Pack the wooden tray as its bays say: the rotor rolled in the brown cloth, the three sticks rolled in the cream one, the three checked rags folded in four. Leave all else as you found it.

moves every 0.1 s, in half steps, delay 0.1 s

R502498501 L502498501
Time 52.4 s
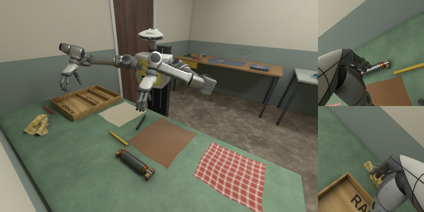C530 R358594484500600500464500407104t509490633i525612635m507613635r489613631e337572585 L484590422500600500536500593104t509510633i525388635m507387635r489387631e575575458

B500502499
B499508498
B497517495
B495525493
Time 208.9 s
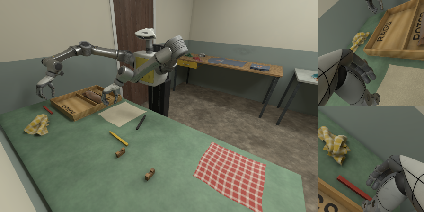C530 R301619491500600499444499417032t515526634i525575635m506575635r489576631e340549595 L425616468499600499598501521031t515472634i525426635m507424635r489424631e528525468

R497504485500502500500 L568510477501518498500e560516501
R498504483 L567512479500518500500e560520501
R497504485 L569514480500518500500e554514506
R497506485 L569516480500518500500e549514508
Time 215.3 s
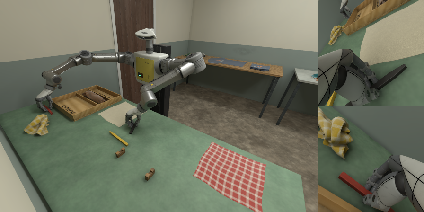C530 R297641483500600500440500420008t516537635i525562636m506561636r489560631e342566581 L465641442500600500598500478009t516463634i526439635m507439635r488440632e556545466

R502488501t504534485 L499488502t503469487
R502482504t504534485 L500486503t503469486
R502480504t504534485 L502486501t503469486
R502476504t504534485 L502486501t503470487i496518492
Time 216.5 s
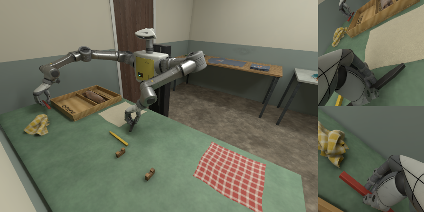C530 R297630483500600500440500420008t516537635i525562635m506561636r489559631e342558582 L464635440500600500598500478008t516463634i523438636m507439635r488440631e557543467

R502496501t503531487i498484493 L500498500500498500500t502473488i499517493m499507496
R503492502t502527489i498486494m500490495 L495496494500488500500t501476491i499515494m499506497
R503488502t501525491i498487495m500491496r500497499 L491496485500478500500t501479492i499513495r500503499
R503486502t501523492i498489496 L491496483500474500500t501481493i498512495m500505498
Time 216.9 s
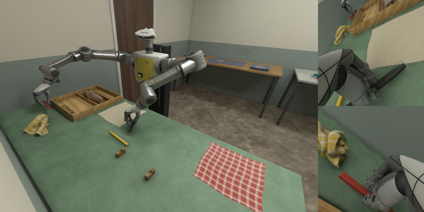C530 R297629483500600500440500420008t516537635i525561635m507561636r489559631e342558582 L464635439500600500599500484009t516463634i525438636m506439635r488440631e557543467

R503486502t501521493m499492496 L491496483500472500500t500482494i499511496m500504498
R505486504t501521493i498490496 L491498483498470499500t500483494e472470501
R505486504t501520494 L491498483497470500500t500484495i499510497e469472501
R506488502t501519494m500493497 L491496483497472500500t500484495i498509497m500503499e474480500
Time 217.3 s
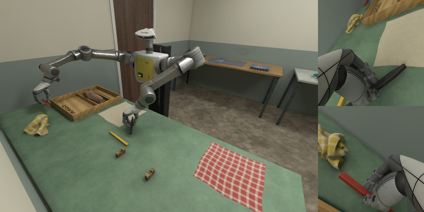C530 R298626483500600500440499420009t516536635i525561635m506561636r488559632e342557583 L461635434501600501600499505009t516464634i526438636m506439635r488440632e554538467

R508488503t501519494i498491497 L492496484497472500500t500484495e481488498
R509488502t501519494 L492496484499472502500t500484495e488498496
R509490502t501519494 L493498487500472500500t500485496e500518493
R508490503t500519494 L493500487500472500500t500485496e513536490
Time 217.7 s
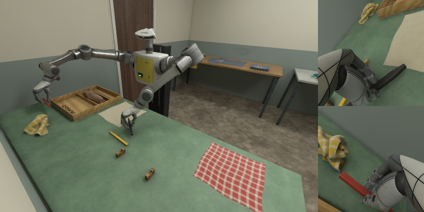C530 R299625482500600500440500420009t516536635i525562635m507560636r488559631e343555583 L459634431501600500597499526010t516464634i525438636m506438635r488440632e551535468

R509490505t500519494 L493500487499472502500t500485496e513538490
R512492504t500519494 L495498486499476502500t500485495
R515494504t500519494 L494498488499482502500t500485495
R520494503t500518494 L493498487499484502500t500485495
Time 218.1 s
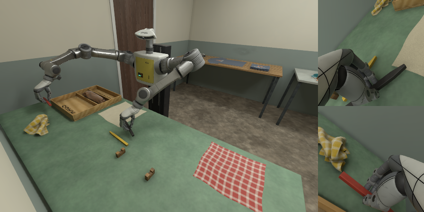C530 R301623483500600500440499420009t516536635i525562635m507560636r488559631e343553584 L458635427501600500590499543010t516464635i525438636m506439635r488440632e553541466

R530494503t500518494 L491500485499484502500t500485495
R538494504t500518495 L492500484499486502500t499485495
R545494504501498498500t500518495 L494500485500486500500t499485495
R549492505t500518495 L493500487500486500500t499485495
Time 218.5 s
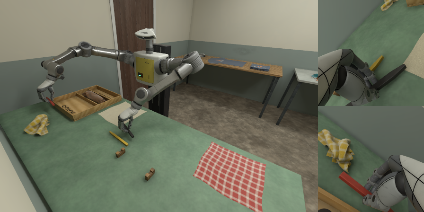C530 R308623483500600500440499420009t516536635i524561635m507560636r488559631e343549585 L456635424500600500585500553010t516464634i525438636m506439635r488440632e553544465

R552494505500498500500t500519494r500498499 L491500488500488500500t499485495
R556494506t500519494 L494502488498486499500t499485495
R561494506t500519494 L494500488497486500500t499485496
R562494505t500519494 L494502488499486502500t499485496
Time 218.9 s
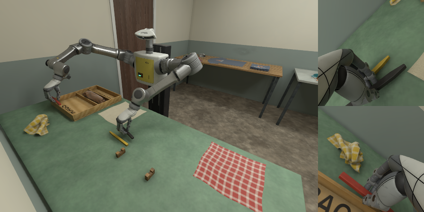C530 R319622484500600499441499419009t516536635i524561635m507560636r488559631e344543587 L454636420501600500579499561010t516464634i525438636m506439635r488440632e550546464

R564494506501498498500t500518494e515472487 L495502491500486500500t499485495
R564496506t500518494e517472485 L495502491500486500500t499485495
R564496506t500518494e515476487 L495502494499486502500t499485495
R561496506t500518494 L498504496498486499500t499485495
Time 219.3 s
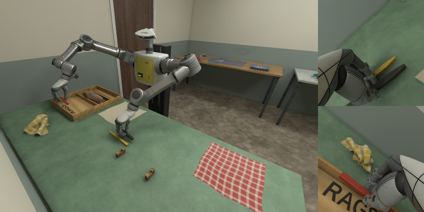C530 R332621485500600500441500419009t516536635i524561635m507560636r488559631e347536586 L453636418500600501572500569010t516464634i525438636m506439635r488440632e548548463

R559496505502498501500t500518494 L500502497498488499500t499485495
R555498504t500518495 L498500499500490500500t499485495
R552498505t500518495 L499502502500492500500t499485495
R552498505501498498500t499518495 L499504502500494500500t499485495
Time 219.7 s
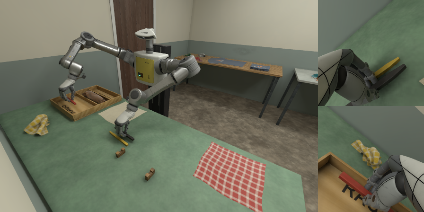C530 R344621485499600500442499419009t516536635i524561635m507560636r488559631e351530584 L453637417500600501566499575010t516464634i525438636m506439635r488440632e547549462

R551498506t499519494i499492497 L500504503t499485495
R551498506500498500500t499519494 L500506503t499485495
R551498506500498500500t499518494 L500506503t499485495
R549498505500496500500t499518494 L500506503t499485495
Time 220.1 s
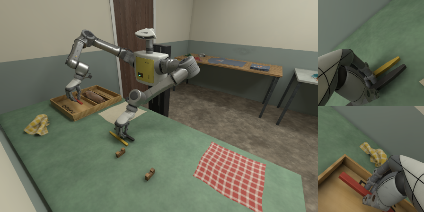C530 R355621486499600500443500418009t516536635i525561635m507560636r488559631e354527582 L453639417500600501564499576010t516464634i525438636m506439635r488440632e547550461

R549498505t499518494 L500506503t499485495
R549498505t499518494e520488480 L500506503t499485495
R546498505501498498500t499518495e520488480 L500506503t499485495
R529498505t499518495e510496487 Lt499485495
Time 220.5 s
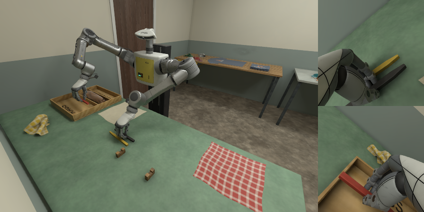C530 R366621487500600500445500417009t516536635i525561635m507560636r488559631e357524579 L453641417500600500565499576010t516464634i525438636m506439635r488440632e547552461

Rt499518495 L500500503t499485495m500502499
R500500503500500500500t499519494r501499500 Lt498485495
Rt499519494 Lt498485495
Rt499518494 Lt498485495
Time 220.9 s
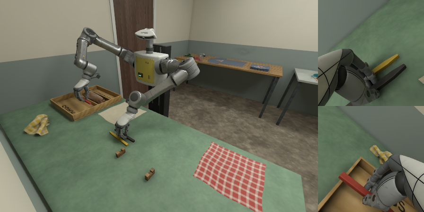C530 R368621487500600500445500416009t516536635i525561635m507560636r489560632e359522578 L453641417500600500564500576010t516464634i525438636m506439635r488440632e547552461

Rt499518494m499492496r500497499 Lt499489497i499506498r501502499
Rt499518494 Lt500496499i500502499m500501500r500501500
Rt499518494 Lt500501500i500499500m500499500r500499500
Rt499518494m500493497
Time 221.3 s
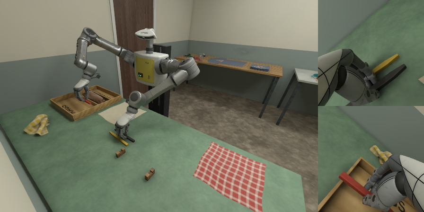C530 R368621487500600500445500416009t516536635i525561635m506560635r489559632e359522578 L453641417500600500564500576011t516465635i525438636m506439635r489440632e547552461

Rt499518494 Li500499500m500498500r500499500
Rt499518495 Lt500500499i500499500m500498500r500498500
Rt499518495 Lt500503500i500497500m500496500r500497500
Rt499518494 Lt499504500i500497500m500495500r500497500
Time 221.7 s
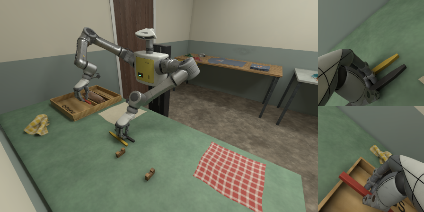C530 R368621487500600500445500416009t516535635i525561635m507560636r489559632e359522578 L453641417500600500564500576014t516466634i525436636m506437635r488438632e547552461

Rt499518494 Lt500502500m500495501
Rt499518494 Lt500499500m500496501
Rt499518494
Rt499518494 Li500498500
